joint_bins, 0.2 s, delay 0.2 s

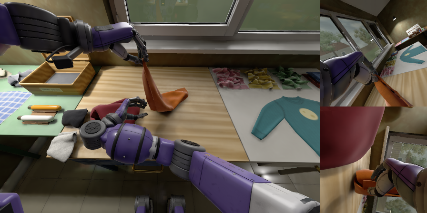R joints 61 -16 -76 80 -46 -115 18, 452 76 888, 30 -83 -47, 95 28 12, 26, tips 15 26 124, 21 67 125, 4 67 125, -12 68 122. L joints 165 53 -142 122 40 10 65, 487 55 1116, 27 -51 -82, -38 72 -57, 0, tips 15 -40 124, 21 -53 125, 3 -49 125, -13 -47 122. Torso joints 420. Base. Head 0 53. Camera 165 0 1294, 61 0 -80, 0 -100 0

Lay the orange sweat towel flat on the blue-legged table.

129 127 128 126 128 128 129 69 128 128 128 128 128 128 128 128 128 128 128 128 128 128 128 128 128 128 128 0 128 128 128 128 128 128 128 128 128 128 128 128 128 128 128 128 128 128
